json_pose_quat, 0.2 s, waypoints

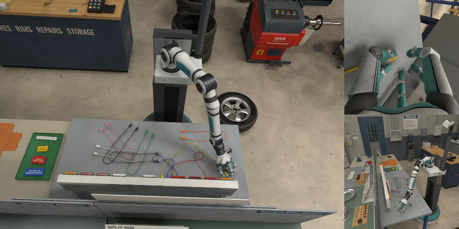R 678 420 893, 65 40 -65, 75 -23 62, 48, tips 0 -32 147, 31 -10 146, 19 26 147, -19 26 147, -30 -10 147. Base. Camera 1206 4 2393, -55 1 -84, -3 100 4
{"arm": {"position": [0.678, 0.420, 0.893], "rotation": [0.084, 0.667, 0.615, 0.412], "gripper": 0.048, "thumb": [0.000, -0.032, 0.147], "index": [0.031, -0.010, 0.146], "middle": [0.019, 0.026, 0.147], "ring": [-0.019, 0.026, 0.147], "little": [-0.030, -0.010, 0.147]}, "base": [0.000, 0.000, 0.000]}

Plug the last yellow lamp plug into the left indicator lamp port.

{"arm": {"position": [0.677, 0.420, 0.883], "rotation": [0.081, 0.666, 0.616, 0.414], "gripper": 0.031, "thumb": [0.000, -0.027, 0.145], "index": [0.024, -0.008, 0.144], "middle": [0.014, 0.019, 0.144], "ring": [-0.015, 0.020, 0.144], "little": [-0.023, -0.008, 0.144]}, "base": [0.000, -0.001, -0.001]}
